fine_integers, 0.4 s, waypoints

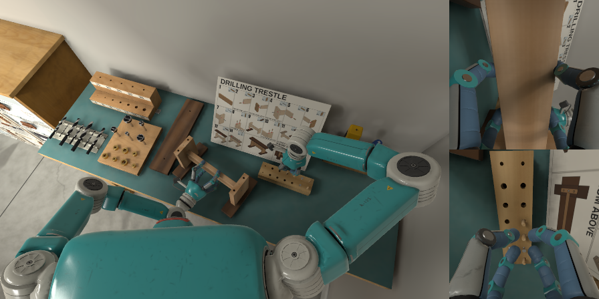R 386 -365 107, 1 1 -100, 32 -95 -1, 20, tips 0 -17 123, 16 0 123, 0 16 123, -16 0 123. L 396 -68 89, 78 -62 -2, 45 54 71, 78, tips 0 48 123, 44 0 123, 0 -43 122, -49 0 122. Base. Camera 28 -166 1025, 44 4 -90, -4 -100 -7
38614,-36522,10682,-30916,-5146,-122,1952,0,-1658,12315,1587,0,12292,0,1634,12338,-1583,0,12320,39634,-6779,8866,10663,11809,958,7796,0,4808,12252,4422,0,12264,0,-4327,12235,-4927,0,12197,0,0,0

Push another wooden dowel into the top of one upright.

38629,-36530,9875,-30968,-5155,-57,2070,0,-1643,12261,1591,0,12296,0,1672,12361,-1636,0,12343,39662,-6781,8926,10655,11789,995,6261,0,398,10739,-1573,-400,8665,800,1367,8336,468,-300,9597,5,2,-6
